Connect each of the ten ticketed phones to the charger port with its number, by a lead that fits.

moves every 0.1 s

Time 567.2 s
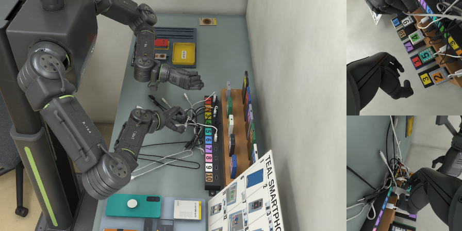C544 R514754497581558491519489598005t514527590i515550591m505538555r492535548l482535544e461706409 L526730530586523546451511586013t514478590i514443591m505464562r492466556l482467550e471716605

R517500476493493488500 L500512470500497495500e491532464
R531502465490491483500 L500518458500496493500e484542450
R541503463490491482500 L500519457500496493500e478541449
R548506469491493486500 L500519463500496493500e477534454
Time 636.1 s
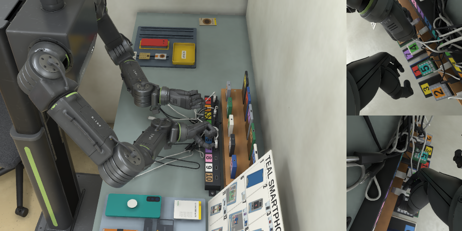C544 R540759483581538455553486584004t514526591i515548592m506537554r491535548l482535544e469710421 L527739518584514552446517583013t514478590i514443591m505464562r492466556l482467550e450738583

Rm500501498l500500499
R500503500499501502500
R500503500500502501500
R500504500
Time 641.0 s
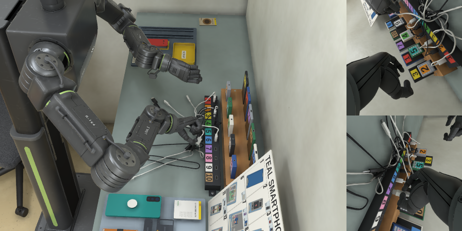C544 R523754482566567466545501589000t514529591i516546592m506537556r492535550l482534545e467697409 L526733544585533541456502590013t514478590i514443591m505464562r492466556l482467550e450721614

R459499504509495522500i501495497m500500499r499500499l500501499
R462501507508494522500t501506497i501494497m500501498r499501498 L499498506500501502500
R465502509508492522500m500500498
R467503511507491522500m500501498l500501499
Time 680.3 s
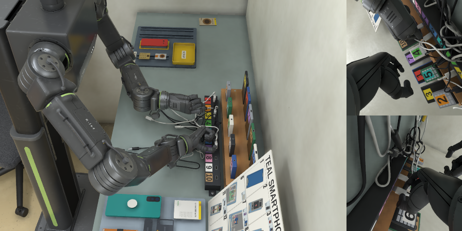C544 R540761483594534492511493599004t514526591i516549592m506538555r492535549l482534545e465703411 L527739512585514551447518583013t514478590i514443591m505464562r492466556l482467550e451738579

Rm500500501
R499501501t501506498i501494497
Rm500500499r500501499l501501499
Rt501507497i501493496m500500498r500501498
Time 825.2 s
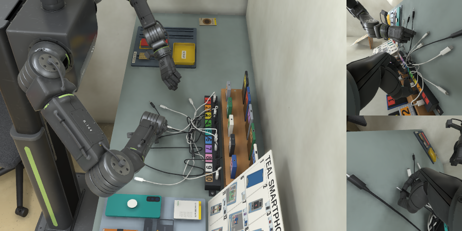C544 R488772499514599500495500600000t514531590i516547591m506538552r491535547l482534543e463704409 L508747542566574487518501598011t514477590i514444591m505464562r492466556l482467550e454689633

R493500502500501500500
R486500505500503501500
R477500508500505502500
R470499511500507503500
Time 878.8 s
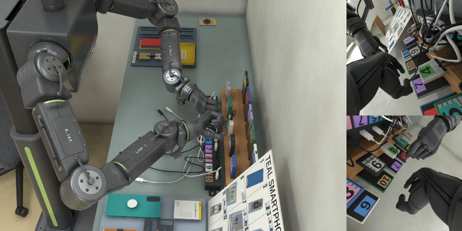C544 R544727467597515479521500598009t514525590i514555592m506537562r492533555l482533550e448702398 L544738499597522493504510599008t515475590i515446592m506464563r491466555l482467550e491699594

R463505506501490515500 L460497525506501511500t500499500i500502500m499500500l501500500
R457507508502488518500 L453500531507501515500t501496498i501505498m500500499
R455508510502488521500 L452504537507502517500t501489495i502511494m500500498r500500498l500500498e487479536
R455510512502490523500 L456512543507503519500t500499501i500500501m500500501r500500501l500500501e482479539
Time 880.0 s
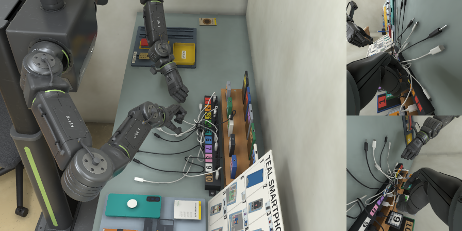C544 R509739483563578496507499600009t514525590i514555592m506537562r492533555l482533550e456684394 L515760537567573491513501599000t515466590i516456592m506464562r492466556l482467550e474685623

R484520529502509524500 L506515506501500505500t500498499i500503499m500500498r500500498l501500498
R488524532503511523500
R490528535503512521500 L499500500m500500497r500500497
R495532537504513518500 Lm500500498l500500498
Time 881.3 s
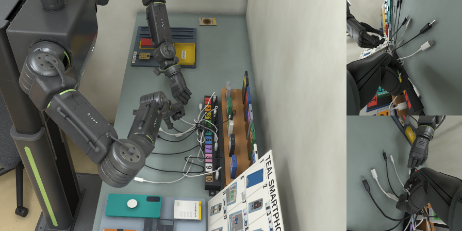C544 R504756502525597492530500595009t514525590i514555592m506537562r492533555l482533550e471697412 L517764539564576491513500599000t514466591i516457592m506463558r492465551l482466546e475685622

R499500498 L499500499
hold
R499500498
hold
hold
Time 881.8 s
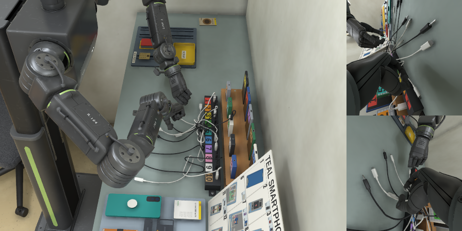C544 R504756502525597492530500595009t514525590i514555592m506537562r492533555l482533550e470697412 L517764539564576491513500599000t515466591i516457592m506463558r492465551l482466546e475686622

hold
L506501499500497500500t500499498
L513502499500494500500
L521504499500490500500i501501499
L527506499500487500500
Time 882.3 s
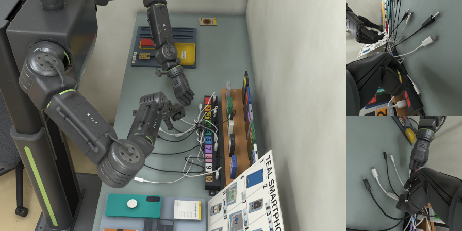C544 R504756502525597492530500595009t514525590i514555592m506537562r492533555l482533550e470697412 L520765539564576495508501600000t514466590i516457592m506463558r492465551l482466546e476687621

L529507498500486500500
L527509497500488500500
L521511494500492500500i500502499
L515512493e511509485
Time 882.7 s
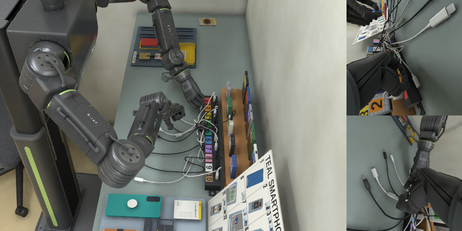C544 R504756501525597492530500595009t514525590i514555592m506537562r492533555l482533550e470697412 L530768538564577503494501600000t514466589i517457591m506463558r492465551l482466546e480690616

L509512493
L504512495
L501511498t501493497i501506496
L499509499t503483489i503515488
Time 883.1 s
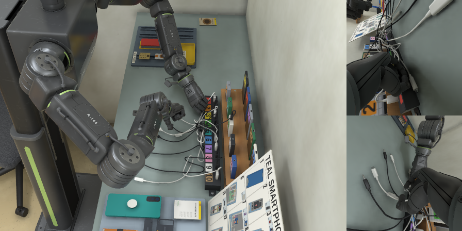C544 R504756501525597492530500595009t514525590i514555592m506537562r492533555l482533550e470697412 L532772536564577504493501600000t514466589i517457591m506463557r492465551l482466546e481693613

L497508500501498501500t506474480i505522478m499500499r500500499l500500499
L495505501501497501500t506474479i504523478m500500498r500500498l500500498
L491502502501495502500m500500498
L487502503500494502500t507475478i506523477m500500498r500500498l500499498
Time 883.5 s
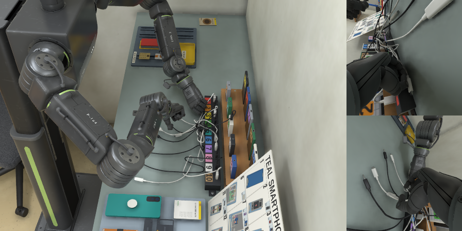C544 R503756501525597492530500595009t514525590i514555592m506537562r492533555l482533550e470697412 L531773536564577506491500600000t513463590i516457591m506463556r492465550l482466545e481694613

L483502503500493503500t508475477i507524475m500500498r500499498
L482502502499493503500
L482502501499492503500m500499498
L483502500499491503500r500499499l500500499
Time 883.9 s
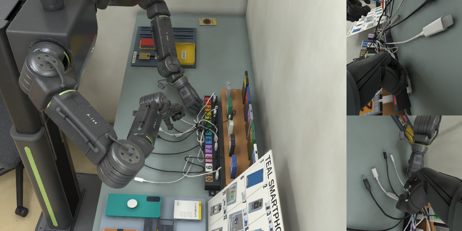C544 R503756501525597492530500595009t514525590i514555592m506537562r492533555l482533550e470697412 L526773537560579510482501598000t512462590i516457591m506463553r492465548l482465543e480695614

L481502499499489504500
L480502498499487504500
L480502498499487504500
L483501498499489504500
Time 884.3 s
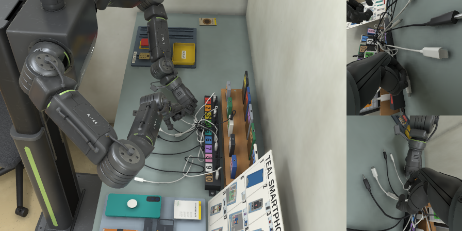C544 R504756501525597492530500595009t514525590i514555592m506537562r492533555l482533550e470697412 L521774537555582517469501595000t512462590i516457591m506462552r492464547l481465543e478697614

L490499499499494504500
L497495501499499504500
L502490504499503504500e504485505
L502485507499505504500t508477479i507524477m500500499r499499499l500499499e503480508
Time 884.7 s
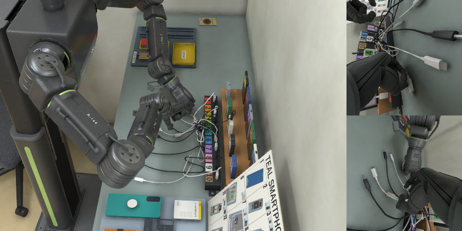C544 R504756501525597492530500595009t514525590i514555592m506537562r492533555l482533550e470697412 L519773537551584518466500594000t512462590i516457591m506462552r492464547l481465543e478697614

L499481510499506504500t507478480i506523478e499476513
L494478514499507503500t508477479i506523477l500499500e494474518
L490475521499507503500t506482485i505518484m500501503r500500501l501501502
L486475527499507503500t504493495i502508495m500500506r500501504l501503504
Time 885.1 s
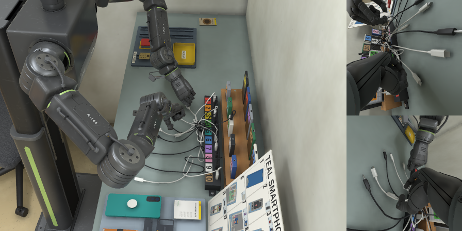C544 R504756501525597492530500595009t514525590i514555592m506537562r492533555l482533550e470697412 L518766541549586514473500596000t512462590i516457592m506462552r491463546l481464542e477688620

L482474534499507503500t502509500i499493500m500500507r500502505l501503507
L480474536499506503500t502512501i499489501m500501505r500502507
L484480528t502511501m500500503
Lr500501503
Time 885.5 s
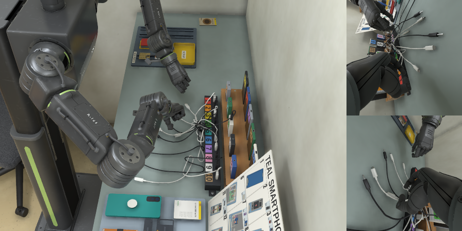C544 R503756502525597492530500595009t514525590i514555592m506537562r492533555l482533550e470697412 L512758552547588509479501598004t514472590i515448592m506463559r491465554l482468549e466679630

L496496505500501501500t500502500i500498500m499500503l500500501
L499499500i500500499r500500501
Lt500499500r500500501
Li500501500m500500501
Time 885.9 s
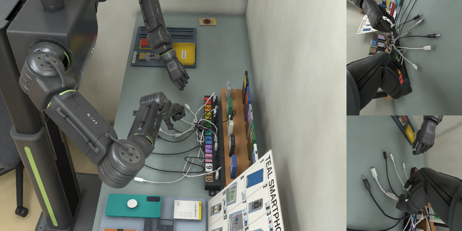C544 R504756501525597492530500595009t514525590i514555592m506537562r492533555l482533550e470697412 L511757553546588509480501598007t514474590i515447592m505463562r491466555l482468550e465677631

hold
R499501501498500499500i500498499
R500505502495501499500t501503499i501495498m500500499r500501499l500500499
R502510505490502498500t500499500i500499499m499500500r500500501l500500501
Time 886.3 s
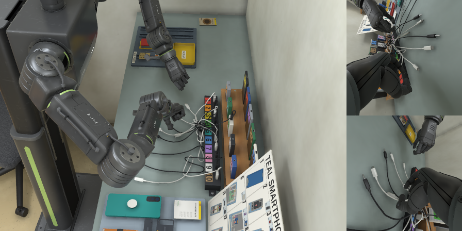C544 R504756502525596491530501595008t514525590i515554592m506537562r492533555l482533550e471697412 L511757553546588509480501598006t514474590i515447592m505463562r491466555l482468550e465677631

R503514508485504497500t500502499i500497499r500501500l501500500
R505517510481505496500t500500501i500499501m500500501r500500501l500500501
R505519511479505495500t500500501i500500501e522509541
R505520509480504495500t500502499i500497499m500500499r500500499l500500499
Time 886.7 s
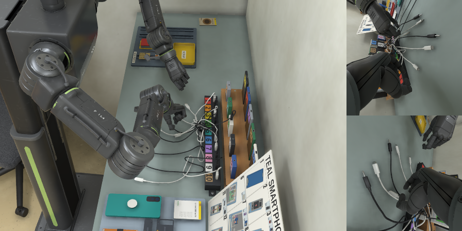C544 R505762504528592471535518592006t514526590i515552591m505536562r492534555l482533550e476701423 L511757553546588509480500598006t514474590i515447592m505463562r491466555l482468550e465677631

R505519505483504496500t500503500i500498500m500500501r500499500l501500500
R505518500488503497500t500502499i500497499m500500499r500500499
R504516495t500500501i500500501m500500501r500500501l500500501
R503514492t501500500i500499500
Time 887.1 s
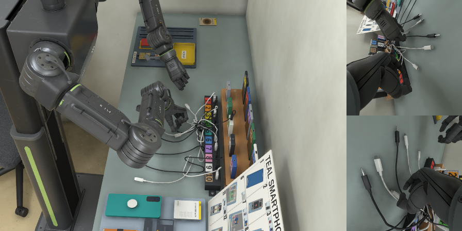C544 R507768505530585456539531587003t514528590i515550591m505536562r492534555l482533550e480703431 L511757553546588509480501598006t514474590i515447592m505463562r491466555l482468550e465677631

R502510492t501503499i501496499m500500499r500500499l500500499
R501508492t500501500i500499500m500501500r500500499l500500499
R500506493i500501501r500501500l501500500
R500504494m500500501r500500501l500500501
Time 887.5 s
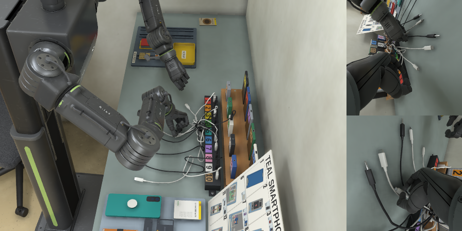C544 R508771502530584456539531586001t515529590i515549591m505537562r492534555l482533549e479704430 L511757553546588509480501598006t514474590i515447592m505463562r491466555l482468550e465677631

hold
hold
R499500499
hold
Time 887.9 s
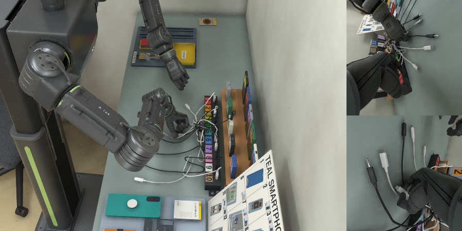C544 R508772501530584456539531586002t515529590i515550592m505537562r492534556l482533550e478704430 L511757553546588509480501598006t514474590i515447592m505463562r491466555l482468550e465677631

hold
R499500499
Rt500503501i500497500
Rt500505501i500495500
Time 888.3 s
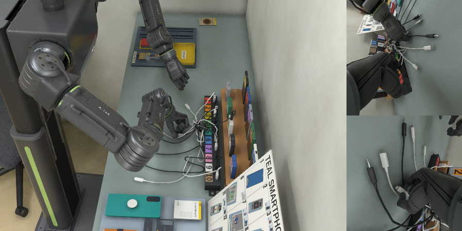C544 R508772501530584456539531586002t515529590i515550592m505537562r492534556l482533550e478704430 L511757553546588509480501598006t514474590i515447592m505463562r491466555l482468550e465677631

Rt500505500i500495499
Rt500500499i500498499
Rt501506496i502493496m500500499r500500499l500500499
Rt502511493i503489493m500500497r500500497l501500498
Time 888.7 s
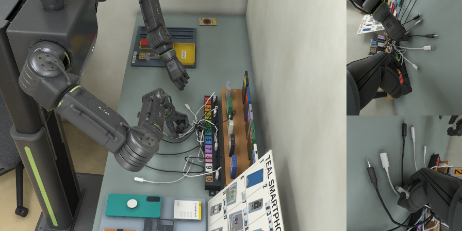C544 R508772501530584456539531586000t514531591i515547592m505536562r492534556l482533550e478704430 L511757553546588509480501598006t514474590i515447592m505463562r491466555l482468550e465677631

Rt502514492i503486491
Rm500500497l501500498
Rm500500497r500500498l501500498
Rr500500498
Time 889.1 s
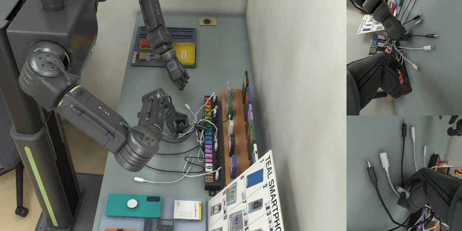C544 R508772501530584456539531586000t514531590i516546592m505536558r492534553l483533548e478704430 L511757553546588509480501598006t514474590i515447592m505463562r491466555l482468550e465677631

Rm500500497r500500498l500500498
hold
Rm500500497r500500498l500500498
Rt502515491i503486491r500500498
R498499500502501501500r500500498l500500498
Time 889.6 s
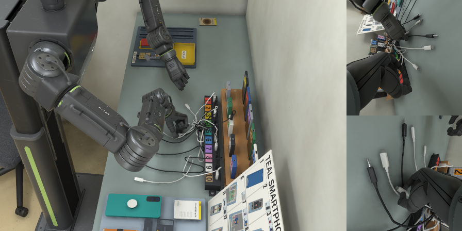C544 R508772501530585456539531586000t514531591i516546592m506537554r492533550l482533545e478704430 L511757553546588509480501598006t514474590i515447592m505463562r491466555l482468550e465677631

R497497501503502502500i503486490m500501499r500501498l500501498
R495496502505503503500m500501499
R493494504506504505500
R491493505508505506500
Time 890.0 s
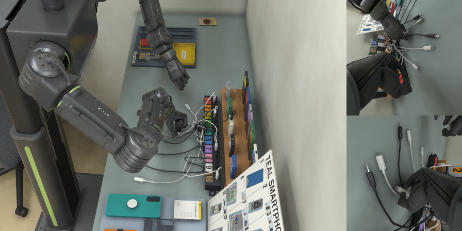C544 R507771502526587459541529587000t515531591i516546592m505537553r492534548l482534543e478704429 L511757553546588509480501598006t514474590i515447592m505463562r491466555l482468550e465677631

R491493506510505507500r499501499l500501499
R490493506510505507500
R490494506509505506500
R489495507508505505500
